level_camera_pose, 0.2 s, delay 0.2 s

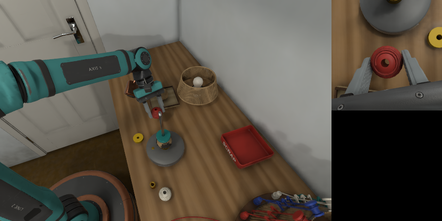R -81 562 472, 23 88 -41, -87 0 -50, 49. Camera 1441, -6 76 65, 100 7 0
R480640368523588459413500450049

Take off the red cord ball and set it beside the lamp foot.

R479653368523589460413500450044
